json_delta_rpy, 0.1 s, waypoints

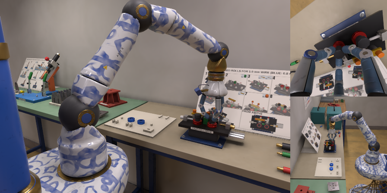R 479 -274 98, 0 0 -100, 84 54 0, 20, tips 0 -17 146, 17 8 146, -15 10 145. Base. Camera -300 -450 389, 82 52 -26, 53 -85 -2

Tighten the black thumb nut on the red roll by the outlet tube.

{"arm": {"position": {"x": 1.5, "y": 0.0, "z": -0.1}, "rotation": {"roll": 0.0, "pitch": 0.5, "yaw": -37.9}, "grip": 0.04, "thumb": {"thumb_x": 0.0, "thumb_y": 16.6, "thumb_z": -8.5}, "index": {"index_x": -20.4, "index_y": -9.7, "index_z": -11.4}, "middle": {"middle_x": 18.3, "middle_y": -12.5, "middle_z": -11.2}}, "base": {"forward": 0.1, "left": 0.0, "turn_left": 0.0}}
